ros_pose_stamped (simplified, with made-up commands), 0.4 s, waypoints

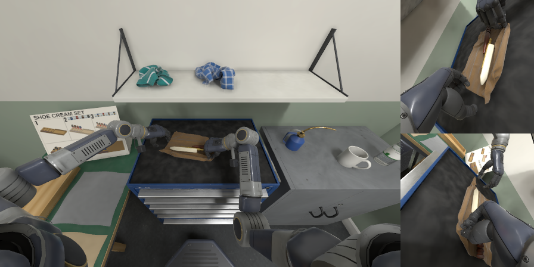R 503 -47 983, 16 7 -98, 24 97 10, 0, tips 15 38 125, 22 50 125, 4 49 127, -13 47 122, -27 49 109. L 574 203 1007, 21 -1 -98, -57 81 -13, 47, tips 15 -16 125, 21 -78 125, 4 -78 125, -13 -77 122, -27 -80 109. Base. Head 0 46. Camera 115 2 1549, 70 0 -72, 0 -100 0
right_pose: {position: {x: 0.5034, y: -0.0474, z: 0.9830}, orientation: {x: 0.124, y: 0.988, z: 0.043, w: 0.076}}
right_gripper: {position: 0.0000}
right_thumb: {thumb_x: 0.0146, thumb_y: 0.0377, thumb_z: 0.1250}
right_index: {index_x: 0.0218, index_y: 0.0496, index_z: 0.1254}
right_middle: {middle_x: 0.0040, middle_y: 0.0494, middle_z: 0.1266}
right_ring: {ring_x: -0.0128, ring_y: 0.0472, ring_z: 0.1219}
right_little: {little_x: -0.0271, little_y: 0.0487, little_z: 0.1093}
left_pose: {position: {x: 0.5739, y: 0.2027, z: 1.0073}, orientation: {x: -0.307, y: 0.946, z: -0.037, w: 0.097}}
left_gripper: {position: 0.0465}
left_thumb: {thumb_x: 0.0151, thumb_y: -0.0161, thumb_z: 0.1246}
left_index: {index_x: 0.0207, index_y: -0.0776, index_z: 0.1251}
left_middle: {middle_x: 0.0044, middle_y: -0.0777, middle_z: 0.1254}
left_ring: {ring_x: -0.0125, ring_y: -0.0774, ring_z: 0.1220}
left_little: {little_x: -0.0273, little_y: -0.0799, little_z: 0.1090}
base: {forward: 0.0000, left: 0.0000, turn_left: 0.000}
head: {pan: 0.002, tilt: 0.798}

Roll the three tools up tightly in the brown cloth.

right_pose: {position: {x: 0.5035, y: -0.0476, z: 0.9829}, orientation: {x: 0.124, y: 0.988, z: 0.043, w: 0.076}}
right_thumb: {thumb_x: 0.0169, thumb_y: 0.0586, thumb_z: 0.1172}
right_index: {index_x: 0.0199, index_y: 0.0382, index_z: 0.1212}
right_middle: {middle_x: 0.0046, middle_y: 0.0427, middle_z: 0.1232}
right_ring: {ring_x: -0.0128, ring_y: 0.0474, ring_z: 0.1218}
right_little: {little_x: -0.0275, little_y: 0.0495, little_z: 0.1093}
left_pose: {position: {x: 0.5721, y: 0.2082, z: 1.0057}, orientation: {x: -0.172, y: 0.979, z: -0.035, w: 0.108}}
left_thumb: {thumb_x: 0.0151, thumb_y: -0.0162, thumb_z: 0.1246}
left_middle: {middle_x: 0.0044, middle_y: -0.0778, middle_z: 0.1254}
left_ring: {ring_x: -0.0125, ring_y: -0.0777, ring_z: 0.1219}
left_little: {little_x: -0.0272, little_y: -0.0794, little_z: 0.1090}
base: {forward: 0.0002, left: 0.0000, turn_left: 0.000}
